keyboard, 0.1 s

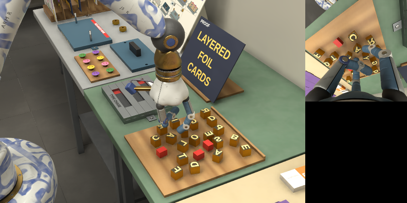R 15 640 861, 0 100 1, 57 0 82, 37, tips 0 29 102, 22 13 147, -21 13 147. Base. Camera 689, -2 54 84, 100 4 0

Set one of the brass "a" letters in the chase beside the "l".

> f4 s1 x1
